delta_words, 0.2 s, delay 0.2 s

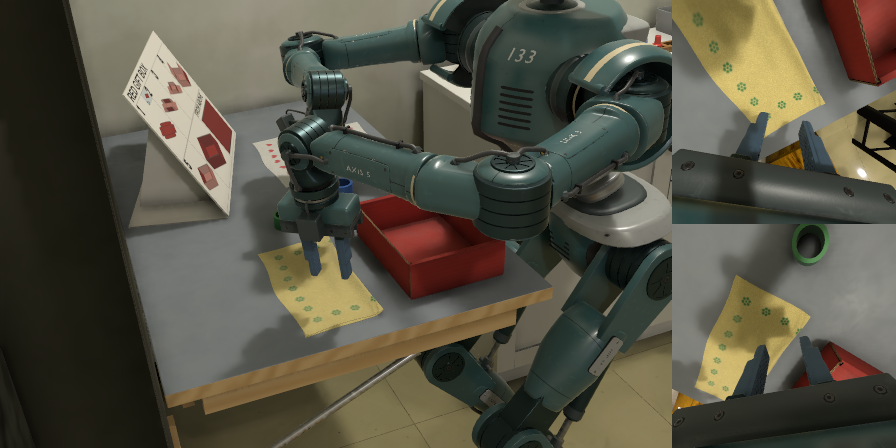R -67 624 1177, -10 99 -4, 44 8 89, 39. L -50 623 982, 9 100 5, 92 -6 -38, 39. Base. Camera 1488, -3 49 87, 100 7 0

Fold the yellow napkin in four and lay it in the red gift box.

R right 5 down 3 near 18 tipaway 1 ccw 16 tipleft 2 open 3 L left 25 down 4 away 14 tipaway 2 cw 17 tipright 1 open 3
